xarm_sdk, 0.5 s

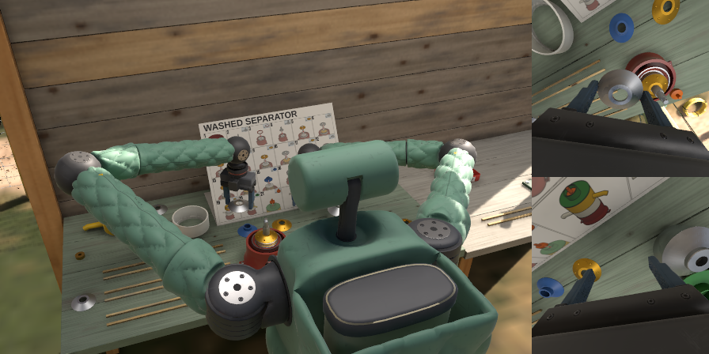R 772 -223 86, 1 1 -100, -30 -95 -1, 94. L 685 70 213, 0 0 -100, -63 -78 -1, 76. Base. Camera -657 407 1199, 80 -26 -54, -32 -95 -2
right.set_servo_cartesian([772.2, -222.8, 85.8, -179.6, -0.2, -17.4])
right.set_gripper_position(730)
left.set_servo_cartesian([684.6, 69.7, 213.1, -179.7, -0.1, -39.1])
left.set_gripper_position(586)
base.move(0.0, 0.0, 0.0)

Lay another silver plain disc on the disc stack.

right.set_servo_cartesian([772.1, -223.2, 85.6, -179.6, -0.2, -17.4])
left.set_servo_cartesian([613.9, 5.2, 211.3, -180.1, 0.0, -23.8])
left.set_gripper_position(514)
